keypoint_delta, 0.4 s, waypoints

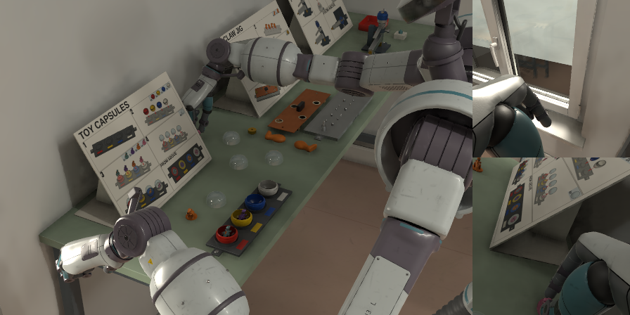R -129 1074 1916, -1 100 0, -79 0 -61, 0, tips 21 45 154, 24 71 156, 9 55 93. L -321 976 1123, -11 87 48, 97 0 23, 40, tips 22 -17 153, 22 -99 155, 8 -54 92. Camera 1113, 0 53 85, 100 1 0

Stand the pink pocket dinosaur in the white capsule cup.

R500491499t501507497i501493497m500499494 L500500500496500499504500501t500500500i500500500m500500499
